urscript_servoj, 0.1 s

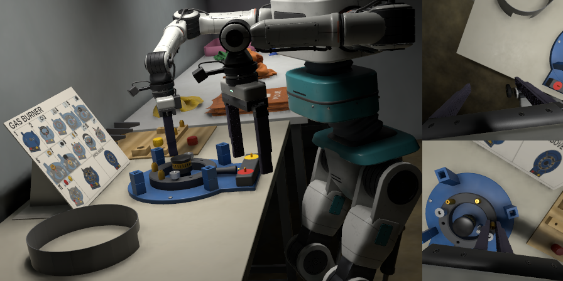R joints 97 27 -107 89 -83 76 70, 496 -124 73, 0 0 -100, -17 -99 0, 16. L joints 113 69 -107 96 -81 94 -151, 449 410 177, 0 0 -100, 5 -100 0, 128. Torso joints 345. Base. Camera 867 1586 587, -26 -92 -28, -94 31 -14
servoj([1.6985, 0.4770, -1.8709, 1.5516, -1.4465, 1.3337, 1.2146]) # right
rq_move(223) # right
servoj([1.9677, 1.2035, -1.8653, 1.6731, -1.4216, 1.6322, -2.6350]) # left
rq_move(0) # left
set_torso([0.345])
set_base([0.000, 0.000, 0.0000])

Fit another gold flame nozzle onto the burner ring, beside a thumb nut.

servoj([1.6790, 0.4736, -1.8785, 1.5447, -1.4590, 1.3171, 1.2137]) # right
rq_move(255) # right
set_base([0.000, 0.000, -0.0002])
